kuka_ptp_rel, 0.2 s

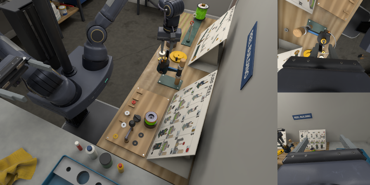R joints 15 -73 -20 136 32 46 114, 215 -309 413, 99 13 -7, 13 -99 -2, 110. L joints 40 32 64 91 133 -85 -40, 463 246 217, 0 0 -100, -95 -32 0, 33. Torso joints 493. Base. Camera 624 -494 802, -24 57 -79, 91 41 2

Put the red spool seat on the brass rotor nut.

L: PTP_REL {A1 -1.35, A2 -1.99, A3 2.03, A4 -1.97, A5 3.64, A6 -2.38, A7 0.73}
L: GRIP(37.7)
